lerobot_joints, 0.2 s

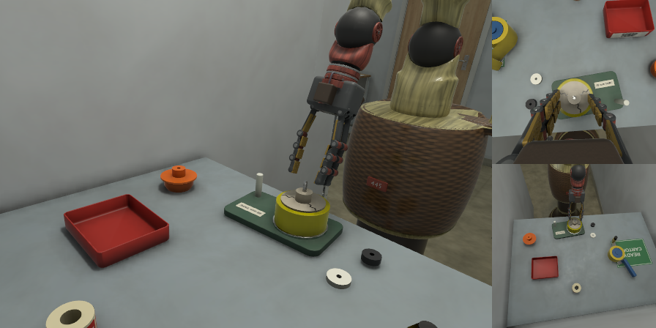R joints -2 4 37 110 -2 9 2, 556 14 141, 34 0 -94, 2 -100 0, 60. Torso joints 269. Base. Camera 1083 379 396, -64 -67 -37, -74 67 6
{"j1.pos": -1.6, "j2.pos": 4.1, "j3.pos": 36.7, "j4.pos": 110.4, "j5.pos": -1.9, "j6.pos": 8.8, "j7.pos": 2.1, "grip.pos": 46, "t1.pos": 269.1, "forward.pos": 0.0, "left.pos": 0.0, "turn_left.pos": 0.0}

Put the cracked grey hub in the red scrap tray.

{"j1.pos": -1.6, "j2.pos": 6.1, "j3.pos": 38.5, "j4.pos": 109.6, "j5.pos": -2.9, "j6.pos": 5.7, "j7.pos": 3.1, "grip.pos": 37, "t1.pos": 269.1, "forward.pos": 0.0, "left.pos": 0.0, "turn_left.pos": 0.0}
